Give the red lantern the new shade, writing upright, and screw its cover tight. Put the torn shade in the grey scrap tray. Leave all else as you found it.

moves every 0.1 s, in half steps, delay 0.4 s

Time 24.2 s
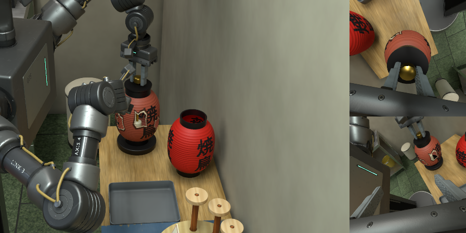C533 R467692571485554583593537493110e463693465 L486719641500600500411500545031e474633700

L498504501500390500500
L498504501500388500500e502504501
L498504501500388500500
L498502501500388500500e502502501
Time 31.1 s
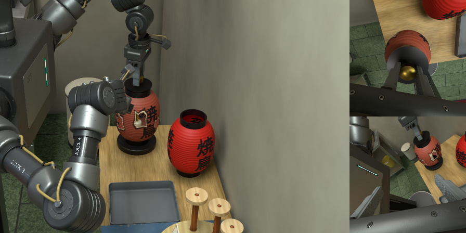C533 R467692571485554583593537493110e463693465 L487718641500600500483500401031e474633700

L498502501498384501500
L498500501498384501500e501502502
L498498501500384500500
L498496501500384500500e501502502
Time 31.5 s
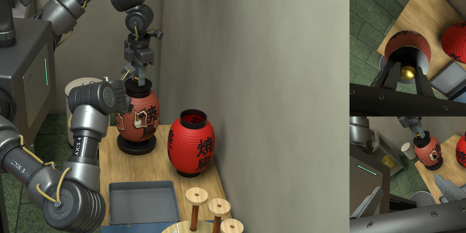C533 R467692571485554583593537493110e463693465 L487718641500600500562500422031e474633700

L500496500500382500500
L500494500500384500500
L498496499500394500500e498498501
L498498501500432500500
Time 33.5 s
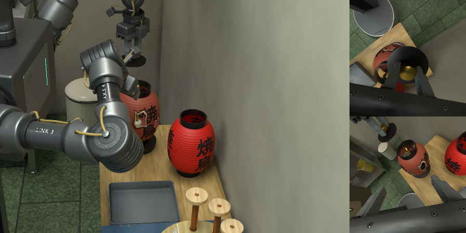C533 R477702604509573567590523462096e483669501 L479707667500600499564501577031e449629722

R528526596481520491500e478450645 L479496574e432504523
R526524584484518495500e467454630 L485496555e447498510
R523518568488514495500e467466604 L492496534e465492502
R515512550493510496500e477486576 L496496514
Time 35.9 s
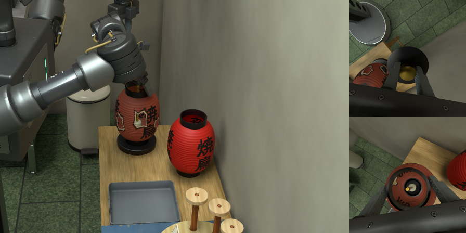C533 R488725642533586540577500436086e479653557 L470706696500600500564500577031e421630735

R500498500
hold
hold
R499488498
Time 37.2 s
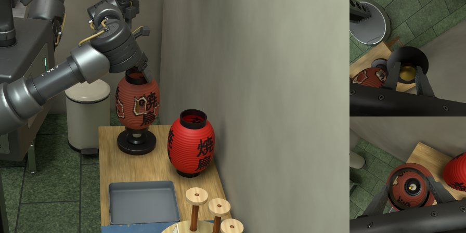C533 R488710642532586539577500436079e475643556 L470706696500600500564500577031e421631735

R502386485501502498500e435430486
R503394468501504498500e445442477
R507426433500510500500e468462451
R512460404500516500500e480466422
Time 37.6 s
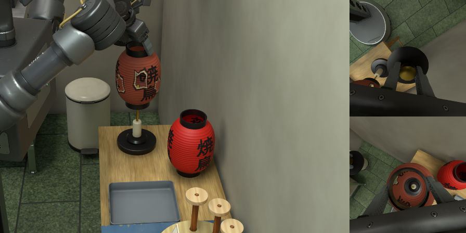C533 R488686642532586539577500436078e465628554 L470706696500600500564500577031e421631735

R516494388500518500500e494480406
R515516385500520500508e504496405
R513534385501522502500e513510406
R512542390498522501500e510512411
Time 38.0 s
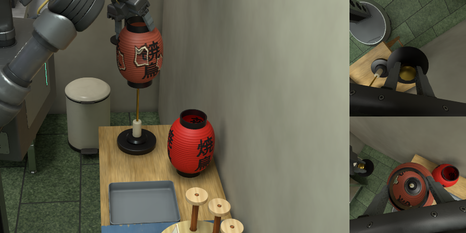C533 R488665635535586538575500433077e454616548 L470706696500600500564500577031e421631735

R513550393498522501500e496506418
R512556398498524501500e493508423
R511560398500524500500e499516427
R509564401500524500500
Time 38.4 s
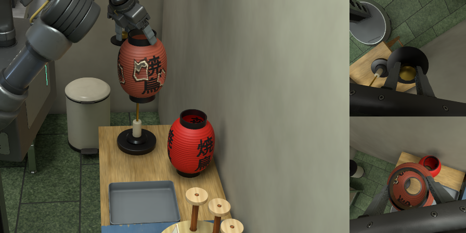C533 R491667612540585534564500423077e454614528 L470706696500600500564500577031e421631735

R510566403500524500500
R512566402499524502500
R510568405498522501500
R509576414500520500500
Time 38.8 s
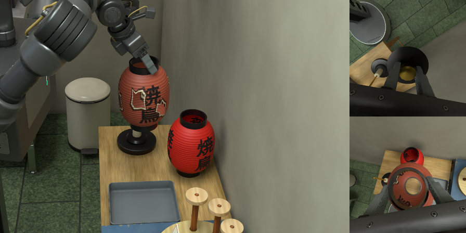C533 R494679590545585526550500414076e454617511 L470706696500600500564500577031e421631735

R506588431500516500500e520542464
R506600450498512501500e532546482
R502604474498508501508e544552501
R500598492e547554511
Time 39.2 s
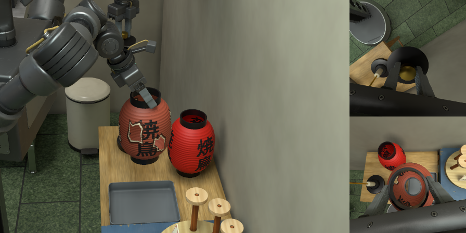C533 R496693570548586518535500406076e456624497 L470706696500600500564500577031e421631735

R500580500e537536518
R498562501e524518518
R498544501e517512514
R498532501e513514509
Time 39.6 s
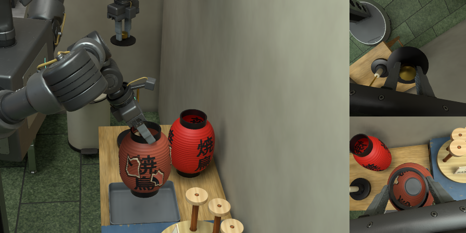C533 R498716559549586513526500403076e465637493 L470706696500600500564500577031e421631735

R500518500e507510504
hold
hold
hold
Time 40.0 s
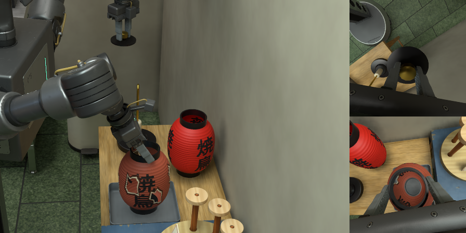C533 R498727559550586513526500403075e469640496 L470706696500600500564500577031e421631735

hold
R500498500500500500521
hold
hold
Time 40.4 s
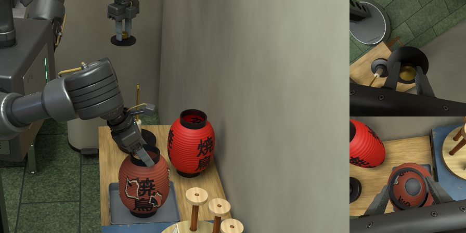C533 R498729559549586513526500403075e470642497 L470706696500600500564500577031e421631735

hold
R500496500
R500478500
R504456505
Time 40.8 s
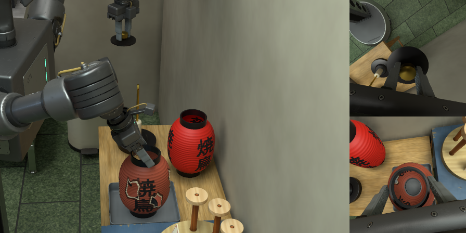C533 R498729559549586513526500403089e470641497 L470706696500600500564500577031e421631735

R515440522500496500500
R531438545502492499500
R546460567502490499500
R556486581499488498500e527502561
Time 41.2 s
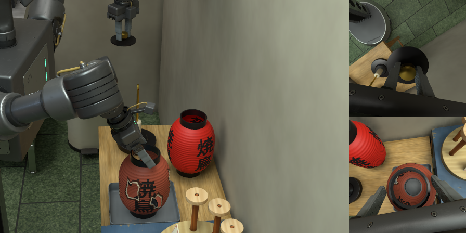C533 R498727559549586513526500403096e469640496 L470706696500600500564500577031e421631735

R561500588499488498500e534510569
R560500586501488498500e533516565
R559500584501486498500e530520564
R559500582501486498500e526520565
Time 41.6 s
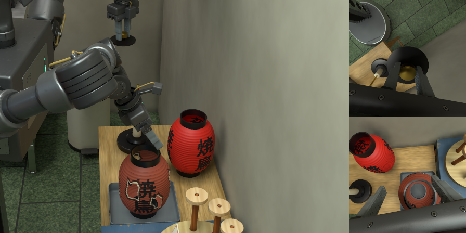C533 R503716567549586516530500405096e467636500 L470706696500600500564500577031e421631735

R557504585501488498500
R557506583501488498500
R553508576501490498500
R544508562501492498500
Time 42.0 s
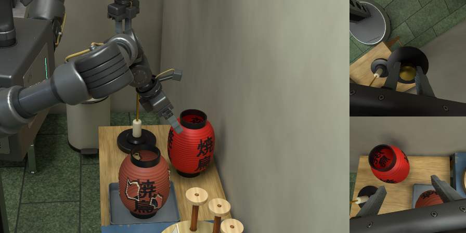C533 R516716585548585520539500408096e474639514 L470706696500600500564500577031e421631735

R533508546502494499500
R522508531500496500500
R511504515
R504502505
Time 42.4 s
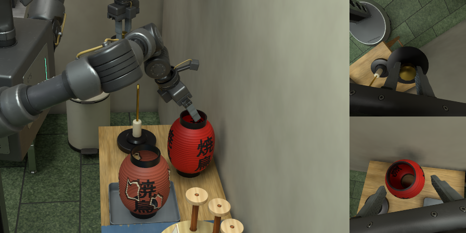C533 R528717602547585525547500412096e478643528 L470706696500600500564500577031e421631735

hold
hold
hold
hold
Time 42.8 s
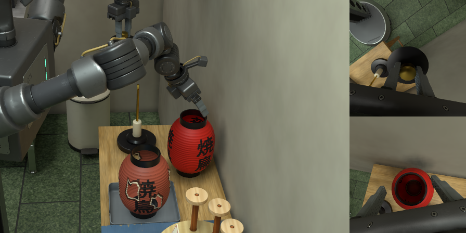C533 R533719610546585526549500413096e480646536 L470706696500600500564500577031e421631735

R499524498
R499548498
R499554496
R501542498502500499497
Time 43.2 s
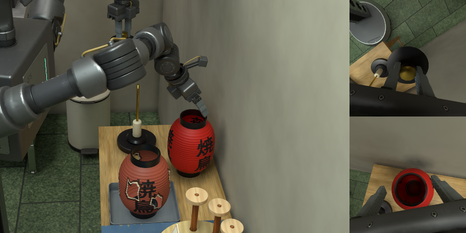C533 R533719610546585526549500413096e480646536 L470706696500600500564500577031e421631735

R499526498
hold
R498502499500500500497
hold
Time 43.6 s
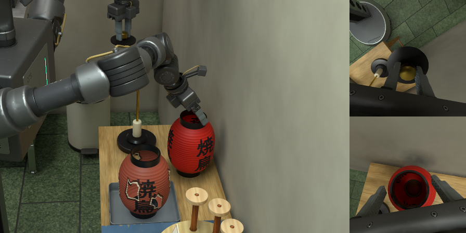C533 R533727610546585526549500413096e482651535 L470706696500600500564500577031e421631735

R500500500500500500497
hold
R500498500500500500497
hold
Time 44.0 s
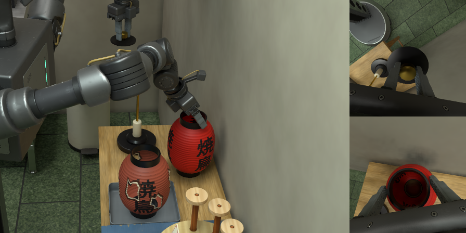C533 R533730609546585527550500413090e483653535 L470706696500600500564500577031e421631735

R499498498500500500497
hold
hold
R500500500
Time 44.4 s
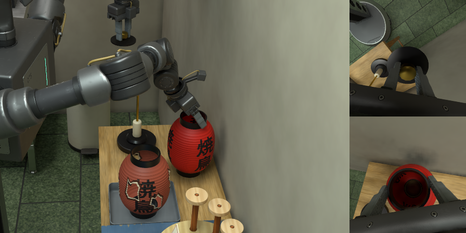C533 R533730610546585527549500413084e483653535 L470706696500600500564500577031e421631735

hold
R500500500500500500497
R500500500500500500496
R500500500500500500508
hold
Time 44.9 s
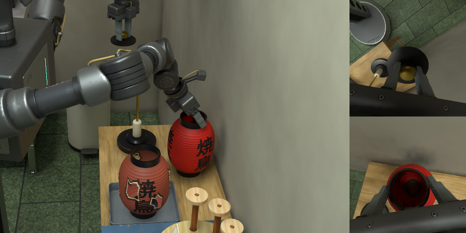C533 R533730609546585527549500413082e483653535 L470706696500600500564500577031e421631735

R499500498500500500508
hold
hold
R500500500
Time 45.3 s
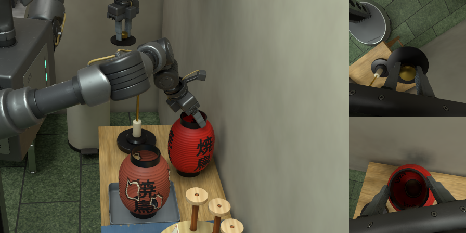C533 R533730609546585527549500413080e483653535 L470706696500600500564500577031e421631735

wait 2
R500490500
R498476501e490478503
R494452502500498500500
R489432505
R483410512500494500500
R476396518500490500500
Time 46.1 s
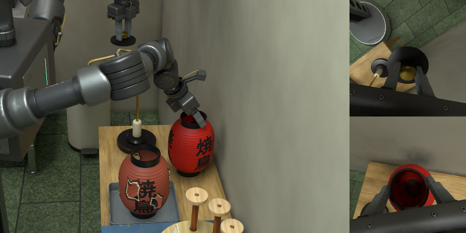C533 R533729609546585527549500413079e482652535 L470706696500600500564500577031e421631735

R469390522500488500500
R466392525500486500500
R464392526500486500500
R464394526500486500500
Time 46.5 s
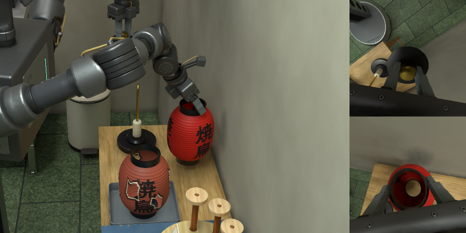C533 R531716611546585528551500414079e479644535 L470706696500600500564500577031e421631735

R459398529500486500500
R452402536500486500500
R440414544500486500500
R429426553500484500500
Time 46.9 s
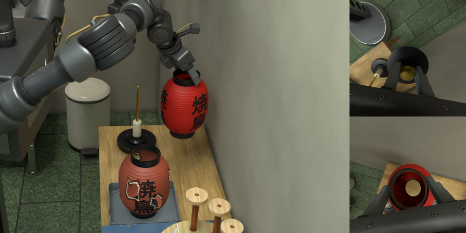C533 R523691616542585532560500420079e469629537 L470706696500600500564500577031e421631735

R418448559500484500500e456464534
R414466562500486500500
R416484559500488500500
R427496554500492500500
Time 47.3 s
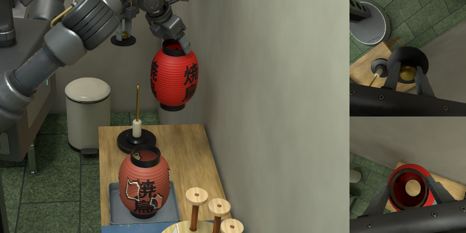C533 R514673623539585536567500426079e462622541 L470706696500600500564500577031e421631735

R443504540500494500500
R460504527500494500500
R481500512
hold
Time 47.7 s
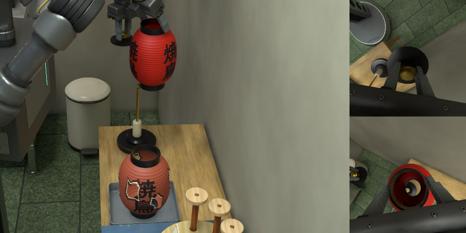C533 R497665636536585539574500433079e454616549 L470706696500600500564500577031e421631735

hold
R500500500
hold
R500514500
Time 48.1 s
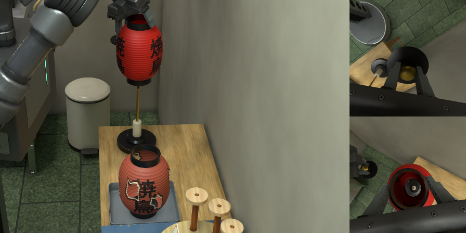C533 R488666642534585541577500436079e451615553 L470706696500600500564500577031e421631735

R499540498
R499572498
R499596498
R499610498
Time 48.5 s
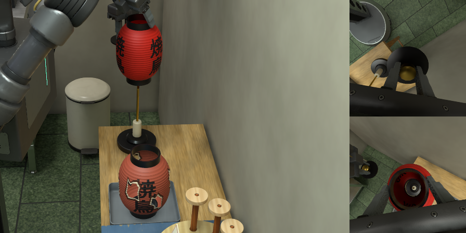C533 R488666642534585541577500436079e452616553 L470706696500600500564500577031e421631735

R499614498
R498612501e542548508
R498614501e540552513
R498604499e536552514
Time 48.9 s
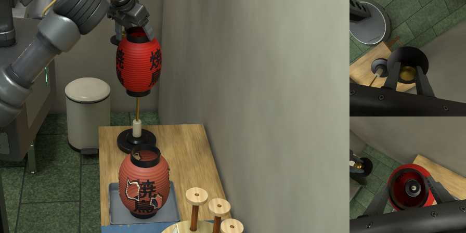C533 R488679642534585541577500436079e458620552 L470706696500600500564500577031e421631735

R499592498e531550513
R499570498e522538512
R499550498
R498534499
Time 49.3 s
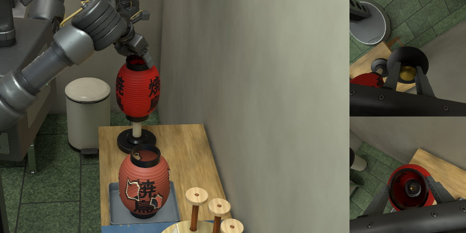C533 R488703642534585541577500436079e467631554 L470706696500600500564500577031e421631735

R498524501
R500520500
R499518498
R499514498
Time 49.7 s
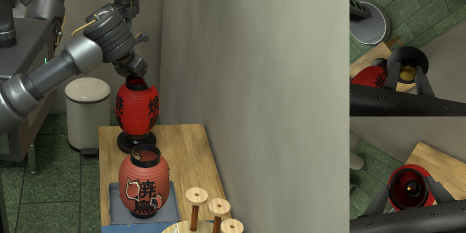C533 R488719642534585541577500436079e472640556 L470706696500600500564500577031e421631735

R499510498500500500509
R500506500
R500502500
hold
